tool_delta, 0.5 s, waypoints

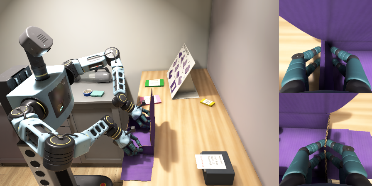R -77 762 739, 62 78 -3, -5 0 -100, 0, tips 19 -5 130, 19 7 130, -19 6 130, -19 -6 130. L -9 756 948, 71 70 -7, -10 0 -100, 20, tips 18 19 131, 19 -17 131, -19 -19 131, -19 26 131. Base. Camera 1643, -5 51 86, 100 9 0

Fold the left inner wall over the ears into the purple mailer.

R499500502500501500500t499523485i500465474m501466474r500534474 L495500505498503500480t500490496i500516494m500516494r500483495 B500500500
